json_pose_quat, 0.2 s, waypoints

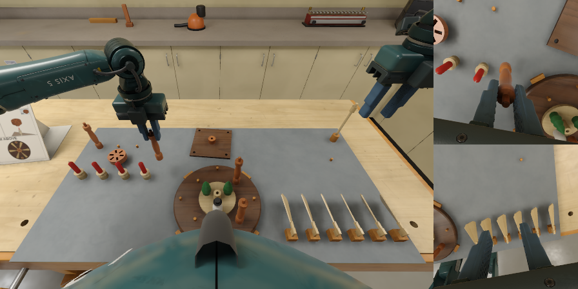R 420 -333 291, 0 0 -100, -1 -100 0, 36. L 475 179 167, 0 0 -100, 0 -100 0, 20. Base. Head 0 47. Camera 109 0 523, 68 0 -73, 0 -100 0
{"right": {"position": [0.420, -0.333, 0.291], "rotation": [0.000, 1.000, -0.004, 0.000], "gripper": 0.036}, "left": {"position": [0.475, 0.179, 0.167], "rotation": [0.001, -1.000, -0.001, -0.001], "gripper": 0.020}, "base": [0.000, 0.000, 0.000], "head": [-0.001, 0.821]}

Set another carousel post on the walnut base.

{"right": {"position": [0.420, -0.334, 0.291]}, "left": {"position": [0.450, 0.131, 0.169], "rotation": [0.000, -1.000, -0.001, 0.000], "gripper": 0.000}}
